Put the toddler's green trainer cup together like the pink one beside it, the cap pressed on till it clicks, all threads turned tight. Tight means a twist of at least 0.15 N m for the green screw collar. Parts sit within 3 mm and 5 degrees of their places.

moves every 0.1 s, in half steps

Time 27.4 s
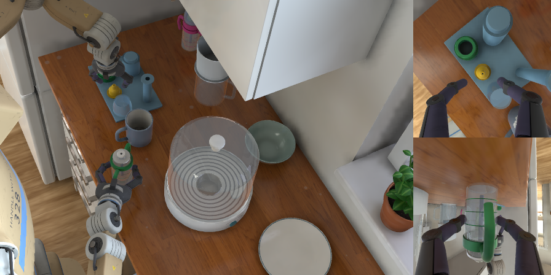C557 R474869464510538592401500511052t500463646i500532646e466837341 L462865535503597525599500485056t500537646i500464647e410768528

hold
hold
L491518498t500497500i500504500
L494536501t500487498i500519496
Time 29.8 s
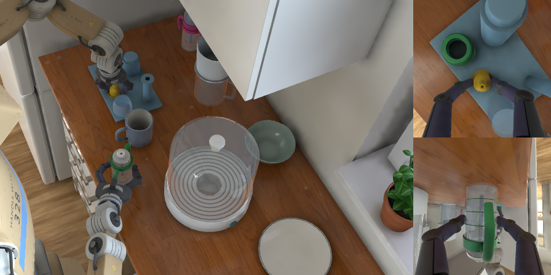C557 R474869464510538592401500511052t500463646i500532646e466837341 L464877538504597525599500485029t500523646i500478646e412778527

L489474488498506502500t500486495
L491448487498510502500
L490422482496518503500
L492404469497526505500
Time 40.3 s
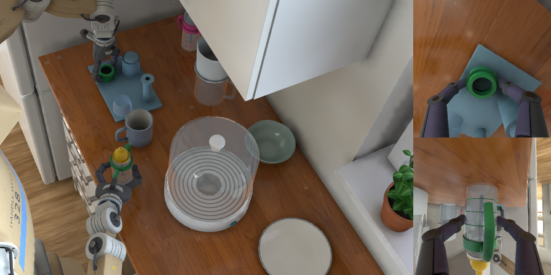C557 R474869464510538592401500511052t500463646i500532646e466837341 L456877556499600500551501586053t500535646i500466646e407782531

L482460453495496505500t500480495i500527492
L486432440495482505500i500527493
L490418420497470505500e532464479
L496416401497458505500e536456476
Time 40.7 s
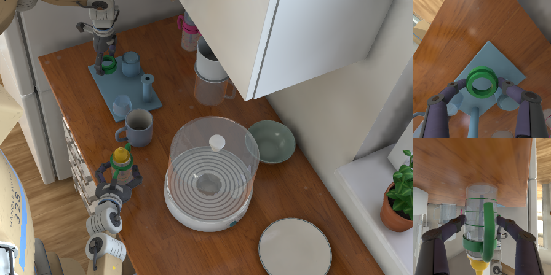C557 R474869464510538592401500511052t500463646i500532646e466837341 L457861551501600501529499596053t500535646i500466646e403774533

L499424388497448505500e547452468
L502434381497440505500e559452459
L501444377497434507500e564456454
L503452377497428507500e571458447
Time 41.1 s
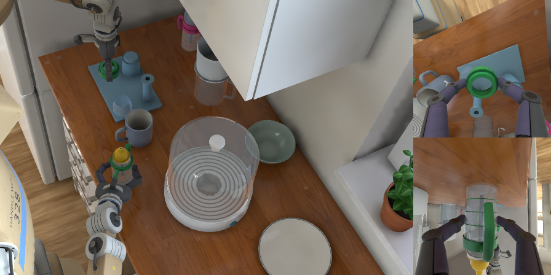C557 R474869464510538592401500511052t500463646i500532646e466837341 L461847533501600501481499598053t500535646i500466646e403762531

L505458376497426505500e570458443
L507460376496422503500e571460438
L508464378496420503500e572464434
L508470378497420505500e575476429
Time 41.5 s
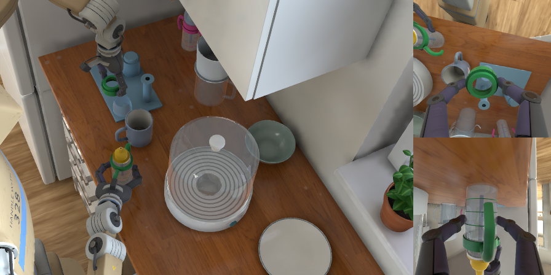C557 R474869464510538592401500511052t500463646i500532646e466837341 L465839513501600500436500577053t500535646i500466646e409752524

L510472378499420504500e575480426
L512476377498422502500e576486421
L512478381498426500500e573488418
L514486381498430502500e572496412
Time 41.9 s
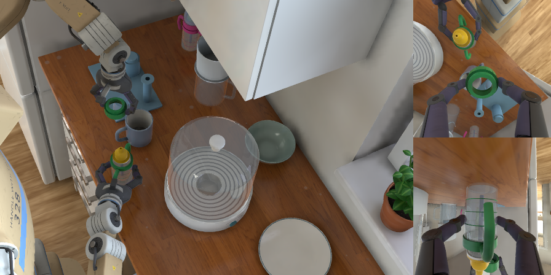C557 R474869464510538592401500511052t500463646i500532646e466837341 L470832487500600500403500525053t500535646i500466646e418746512

L515490383498436502500e569500406
L514504389500444500500e567516411
L512520400500454500500e563532420
L504544432498470500500
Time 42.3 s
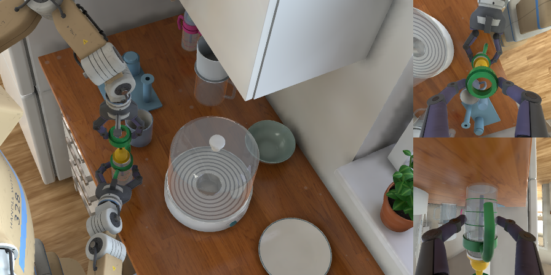C557 R474869464510538592401500511052t500463646i500532646e466837341 L474834466499600501401499489053t500535646i500466646e428745498

L498560468
L493554495
L490538502
L490522500
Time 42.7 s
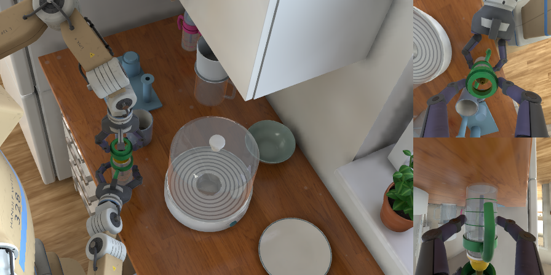C557 R474869464510538592401500511052t500463646i500532646e466837341 L475843464499600500401499487053t500535646i500466646e432752496

L489514498
L491510498
hold
L491506498
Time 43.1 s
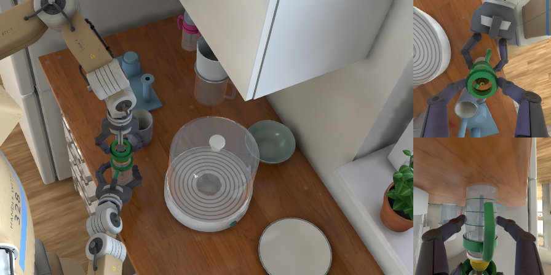C557 R474869464510538592401500511052t500463646i500532646e466837341 L475845464500600500401500487053t500535646i500466646e432753496

hold
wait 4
L492502500
L493502504
L491502504
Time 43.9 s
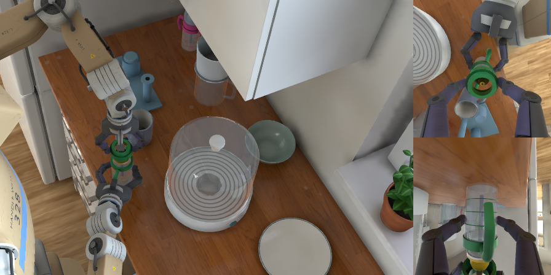C557 R474869464510538592401500511052t500463646i500532646e466837341 L475845465500600500401500487053t500535646i500466646e432753497

hold
L491502498
hold
hold
L491508496
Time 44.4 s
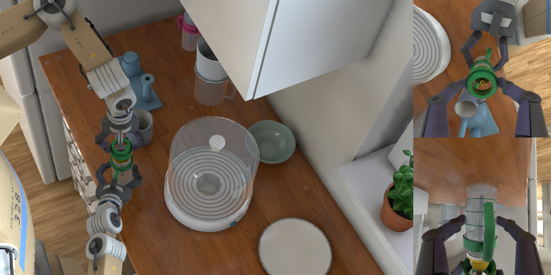C557 R474869464510538592401500511052t500463646i500532646e466837341 L475845465500600500401500487053t500535646i500466646e432753497

L493516493
L493522493500502502500
L491524496500508502500
L491524498500520500500
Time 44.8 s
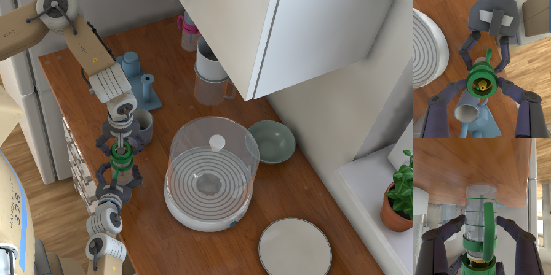C557 R474869464510538592401500511052t500463646i500532646e466837341 L475849465499600500400499491053t500535646i500466646e433755497

L491522498500532500500
L492518500500540500500
L491516498500546500500
L491514498500550500500
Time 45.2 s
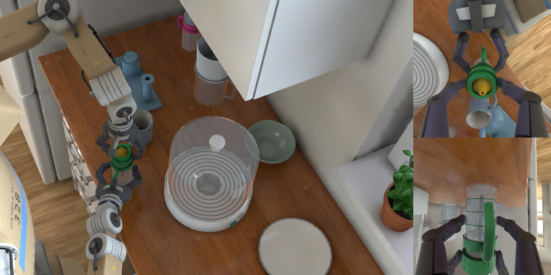C557 R474869464510538592401500511052t500463646i500532646e466837341 L475852465500600500402500521053t500534645i500465646e434756496

L491516498500554500500
L492516500500562500500
L494514501500570500500
L494504499500586500500e512502471
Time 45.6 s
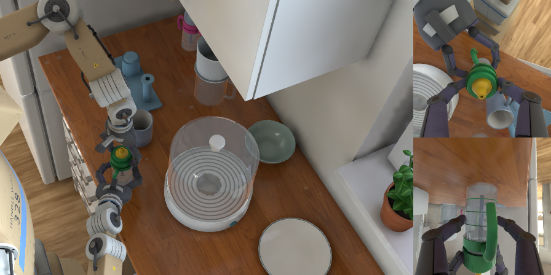C557 R474868464510538592401500511052t500463646i500532646e466837341 L475853465500600500418500557053t500534645i500465646e434755495

L491504498500600500500
L491504498500610500500
L494504499500608500500
L494504499500610502500e516518478
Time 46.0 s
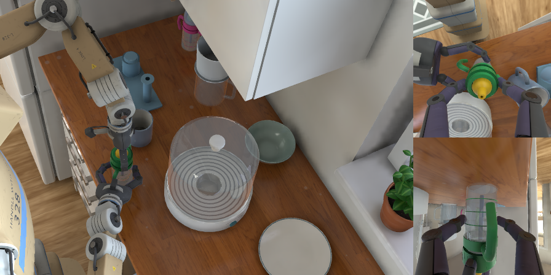C557 R474868464510538592401500511052t500463646i500532646e466837341 L475853465500600500487500599053t500534645i500465646e433751493

L493504497500610502500
L493504497500610500500e516526487
L493504497500610500500
L492504500500612500500e515524485
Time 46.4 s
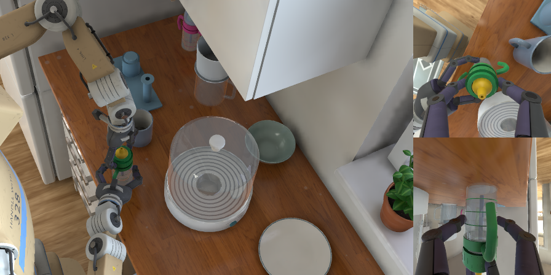C557 R474869464510538592401500511052t500463646i500532646e466837341 L475853465499600500561501579053t500534645i500465646e433751493

L494504499500610500500e516526487
L493504497500610500500
L493504497502608500500e515524485
L493504497502610498500
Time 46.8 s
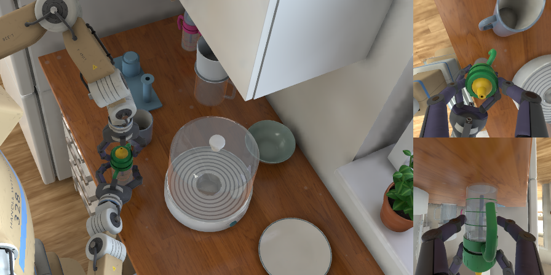C557 R474869464510538592401500511052t500463646i500532646e466837341 L475853465499600500598501522053t500534645i500465646e433751492

L493504497500610500500e515524485
L493504497500610500500e516526487
L493504497500610500500
L493504497498612500500e514522487
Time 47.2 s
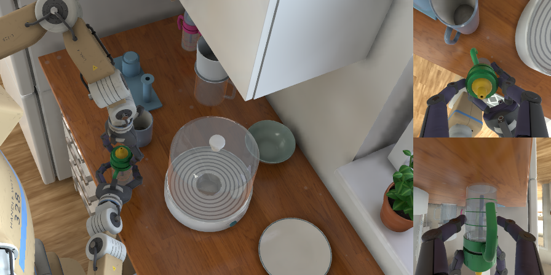C557 R474869464510538592401500511052t500463646i500532646e466837341 L475854465499600500579501439053t500534645i500465646e433751492

L493504497498610500500
L493504497498610498500e514524489
L493504497500610498500e514526489
L493504497500612500500
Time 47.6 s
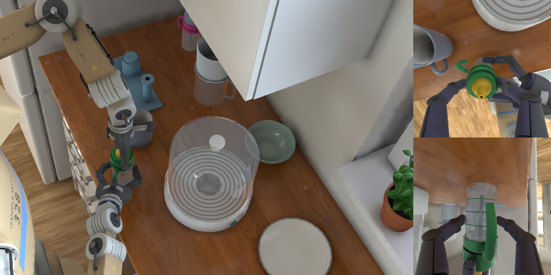C557 R474869464510538592401500511052t500463646i500532646e466837341 L475854465500600500513500401053t500534645i500465646e433751492

Ri500476494 L491504498500612500500e514522487
L493504497498610500500e514522487
L493504497498612500500
L493504497498596500500
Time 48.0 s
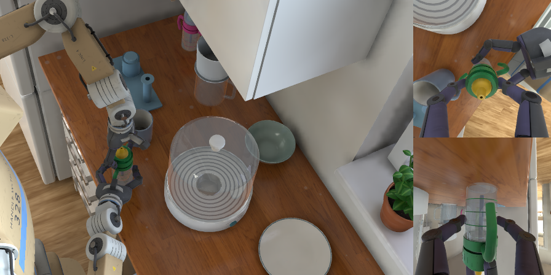C557 R474869464510538592401500511052t500463646i500532646e466837341 L475854465500600500447500415053t500534645i500465646e433750491

L493504497500574500500
L494502499500544500500
hold
hold
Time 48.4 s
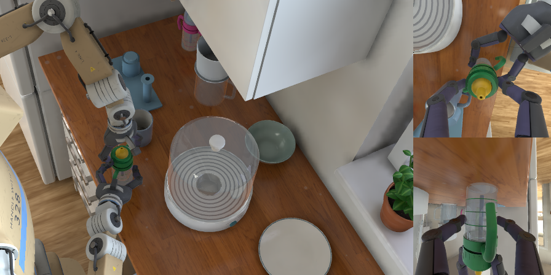C557 R474868464510538592401500511052t500463646i500532646e466837341 L475854465500600500420500440053t500535645i500465646e433748489

Lt500483496i500525494
Lt500492499i500511498
L493502497500500502500t500501500i500499500
L493504497t500502500i500497500
Lt500504500i500496500
L494502499500494500500t500506500i500494500
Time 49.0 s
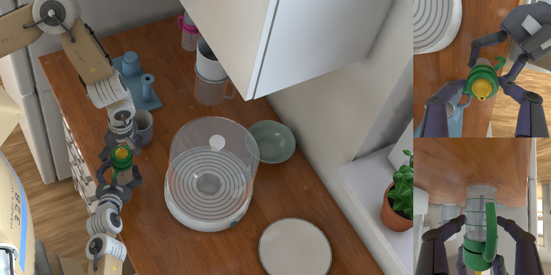C557 R474869464510538592401500511052t500463646i500532646e466837341 L475854465500600500420500440059t500538646i500463646e433748489

L492500500500468500500
L492500500500438502500
L492502500500410502500t500501500
L494502499500394500500
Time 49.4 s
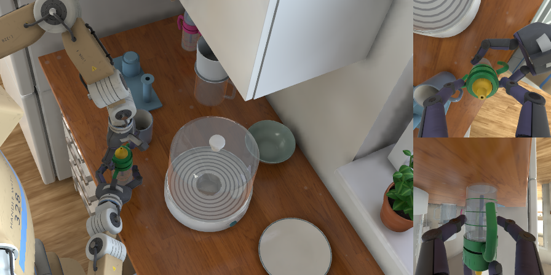C557 R474869464510538592401500511052t500463646i500532646e466837341 L475853465499600500448500414068t500543646i500458646e433750491

L491504498500388500500
L489504498500388502500
L489502498502388502500
L491502498502386502500
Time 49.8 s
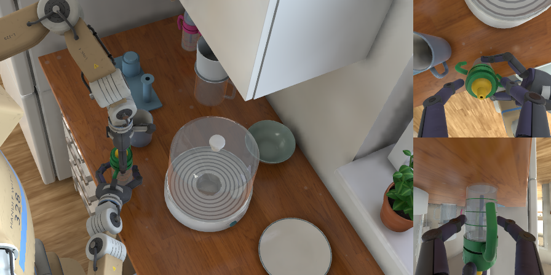C557 R474869464510538592401500511052t500463646i500532646e466837341 L475854465499600500514500401069t500543646i500458646e434755495

L492502500502384500500
L491504498500388500500
L489504498500388502500
L489502498500386502500
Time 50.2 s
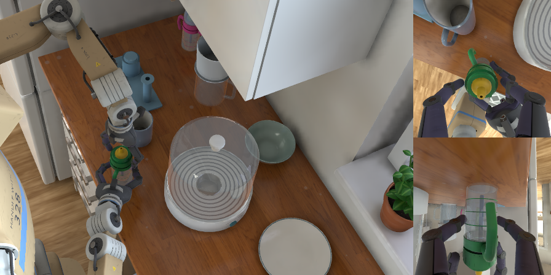C557 R474869464510538592401500511052t500463646i500532646e466837341 L475854465499600500587500450069t500543646i500458646e434761498

L491502498502388502500e513520483
L491502496502388502500e514512477
L491502496502386500500e512510479
L491502498500388500500e512514481
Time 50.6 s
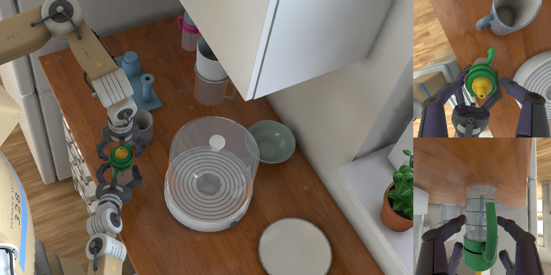C557 R474869464510538592401500511052t500463646i500532647e466837341 L475854465500600500596500527069t500543646i500458646e434762498

L491502498500386502500e512510479
L491502498500388502500e512516481
L491502498502386502500e512512479
L491502498502386502500e512516481
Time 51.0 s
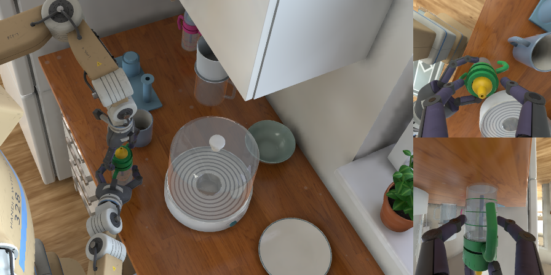C557 R474869464510538592401500511052t500463646i500532647e466837341 L475854465500600500556500583069t500543646i500458646e435762498

L491502496500388500500e512512479
L489504496500384500500e511516483
L489502498500386502500e512512479
L491502498500388502500e512514481
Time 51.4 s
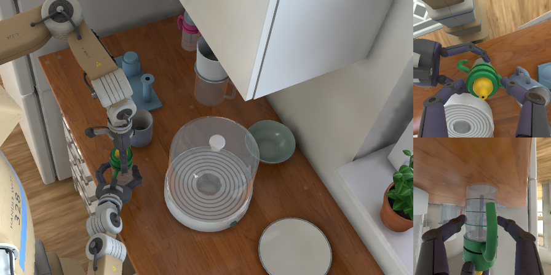C557 R474869464510538592401500511052t500463646i500532647e466837341 L475854465500600500480500598069t500543646i500458646e434762498

L493502497502386500500e512512479
L491502498502392500500
L491502498500408502500e511510482
L491502498500434502500e511508482
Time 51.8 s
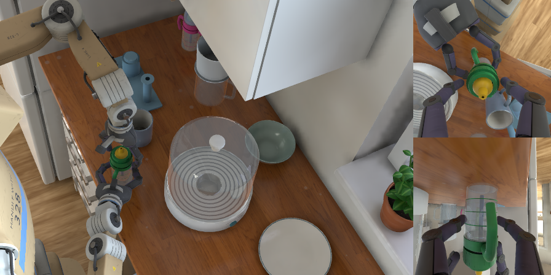C557 R474869464510538592401500511052t500463646i500532647e466837341 L475854465500600500417500555069t500543646i500458646e435762498

L491502498500464500500e512510479
hold
hold
hold
Lt500488500i500512500
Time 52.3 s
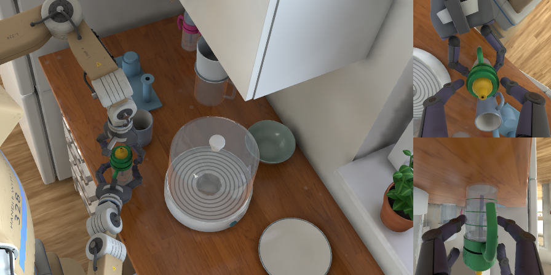C557 R474869464510538592401500511052t500463646i500532647e466837341 L475854465500600500407500536069t500543646i500458646e434762498

hold
Lt500497500i500503500
Lt500497499i500506499
Lt500489498i500516497
Lt500482496i500525494
L491502498500516502500
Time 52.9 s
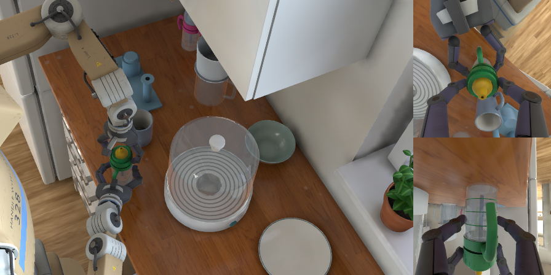C557 R474869464510538592401500511052t500463646i500532647e466837341 L475854465500600500407500536054t500536646i500466646e434762498

L491502496500544500500t500479495i500526493
L491502496500574500500
L491502496500598500500i500527493
L491502498500608502500e510490469
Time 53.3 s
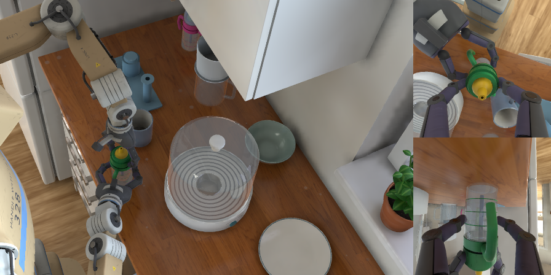C557 R474869464510538592401500511052t500463646i500532647e466837341 L475854465500600500426500568053t500535646i500466646e434759497

L491502498500610502500e510488467
L493502497500612500500e510490467
L493502495498612500500
L491502498500612500500
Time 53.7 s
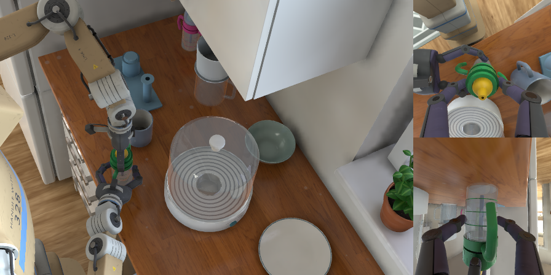C557 R474868464510538592401500511052t500463646i500532647e466837341 L475854465500600500495500600053t500535646i500466646e434754494

L491502498500612500500
L491502498500610500500e514510477
L491502498500612502500e515522485
L492502500500610502500e514522487
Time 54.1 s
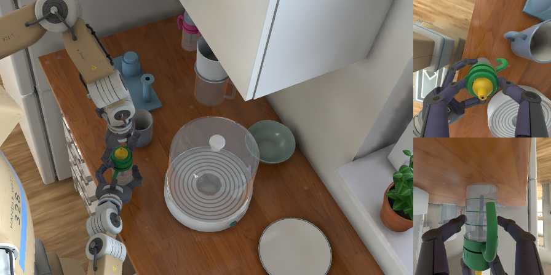C557 R474868464510538592401500511052t500463646i500532647e466837341 L474854465500600500568500573053t500535646i500466646e433752492

L492502500500612500500e514522487
L491502498500614500500e514522487
L491502498500612500500e513520485
L494502499500614500500e514522487
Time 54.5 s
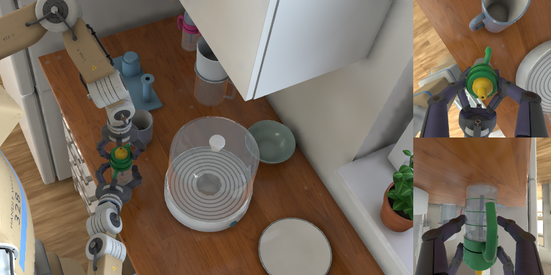C557 R474869464510538592401500511052t500463646i500532647e466837341 L474854465500600500600500492053t500535646i500466646e433752492

L494502499500610500500
L492502500500612502500e514522487
L492502500500612502500e514522487
L494502499500610500500e514524489
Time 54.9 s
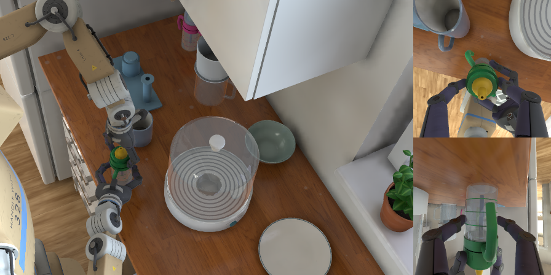C557 R474869464510538592401500511052t500464646i500532647e466837341 L474854465500600500572500430053t500535646i500466646e433752492

L494502499500610500500e514522487
L494502499500610500500
L494502499500610502500e514522487
L494502499500598500500
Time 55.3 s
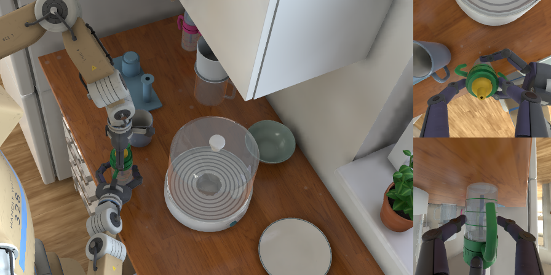C557 R474868464510538592401500511052t500464646i500532647e466837341 L474854465500600500492500400053t500535646i500466647e433751492

L494502499498580500500
Ri500474493 L494502499500552500500
L493502497500524502500
hold
